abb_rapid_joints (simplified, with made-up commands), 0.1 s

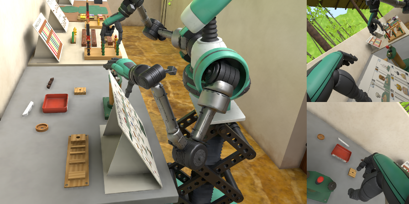R joints 91 54 -46 121 72 -107 54, 459 -191 1142, 0 -1 -100, 100 0 0, 34, tips 15 12 124, 16 79 125, 6 44 74, -10 40 66, -22 39 60. L joints 30 27 25 129 92 -94 -20, 410 206 1118, 31 -52 -80, -41 69 -60, 96, tips 15 12 123, 21 -106 124, 4 -106 125, -13 -107 122, -28 -104 102. Torso joints 230. Base. Camera 407 1167 1536, -11 -88 -46, -99 9 7
T_ROB_R: MoveAbsJ [91.2,54.1,-46.1,120.7,71.6,-107.2,54.0], v10, fine, tool0;
T_ROB_R: g_MoveTo 33.9;
T_ROB_R: Set_thumb [15.3,12.3,124.4];
T_ROB_R: Set_index [15.5,78.8,125.2];
T_ROB_R: Set_middle [6.1,43.6,74.1];
T_ROB_R: Set_ring [-9.8,40.4,66.3];
T_ROB_R: Set_little [-21.5,38.5,59.9];
T_ROB_L: MoveAbsJ [29.5,26.9,25.3,129.0,92.0,-93.9,-20.2], v10, fine, tool0;
T_ROB_L: g_MoveTo 96.0;
T_ROB_L: Set_thumb [15.1,12.0,123.1];
T_ROB_L: Set_index [21.1,-105.7,124.2];
T_ROB_L: Set_middle [4.0,-106.2,125.3];
T_ROB_L: Set_ring [-12.5,-106.9,121.5];
T_ROB_L: Set_little [-28.1,-104.4,102.2];
Set_torso [229.6];
Set_base [0.0,0.0,0.0];

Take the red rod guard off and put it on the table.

T_ROB_R: MoveAbsJ [97.0,49.3,-55.4,119.5,71.1,-104.5,60.7], v400, fine, tool0;
T_ROB_R: g_MoveTo 30.1;
T_ROB_R: Set_thumb [15.2,14.6,124.4];
T_ROB_R: Set_index [15.5,76.9,125.2];
T_ROB_R: Set_middle [6.0,43.3,74.9];
T_ROB_R: Set_ring [-9.8,40.4,66.2];
T_ROB_R: Set_little [-21.3,38.5,59.9];
T_ROB_L: MoveAbsJ [29.3,26.8,25.3,129.0,91.9,-93.9,-20.4], v20, fine, tool0;
Set_torso [230.6];
Set_base [-0.1,0.0,0.0];
